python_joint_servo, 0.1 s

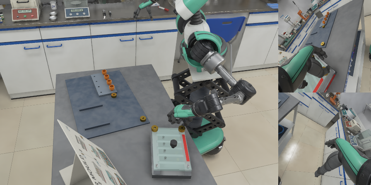R joints 15 79 39 137 86 -99 40, 389 -310 206, 0 0 -100, 100 0 0, 96, tips 15 -12 123, 21 106 124, 4 106 125, -13 107 122, -28 104 102. L joints 132 138 -90 100 111 -94 -61, 214 592 74, 8 -4 -100, -87 48 -9, 31, tips 18 -28 122, 24 -75 125, 6 -74 125, -10 -40 66, -21 -39 60. Torso joints 162. Base. Camera 395 1369 844, 0 -79 -61, -100 -3 3
right.servo_j([0.269, 1.383, 0.673, 2.395, 1.504, -1.720, 0.706])
right.gripper.move(0.096)
right.move_thumb(0.015, -0.012, 0.123)
right.move_index(0.021, 0.106, 0.124)
right.move_middle(0.004, 0.106, 0.125)
right.move_ring(-0.013, 0.107, 0.122)
right.move_little(-0.028, 0.104, 0.102)
left.servo_j([2.308, 2.403, -1.579, 1.737, 1.929, -1.641, -1.070])
left.gripper.move(0.031)
left.move_thumb(0.018, -0.028, 0.122)
left.move_index(0.024, -0.075, 0.125)
left.move_middle(0.006, -0.074, 0.125)
left.move_ring(-0.010, -0.040, 0.066)
left.move_little(-0.021, -0.039, 0.060)
torso.move(0.162)
base.move(0.000, 0.000, 0.000)

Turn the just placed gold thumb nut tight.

right.servo_j([0.270, 1.391, 0.670, 2.396, 1.507, -1.715, 0.711])
left.servo_j([2.304, 2.343, -1.586, 1.636, 1.930, -1.646, -1.110])
left.gripper.move(0.017)
left.move_thumb(0.021, -0.042, 0.118)
left.move_ring(-0.010, -0.040, 0.065)
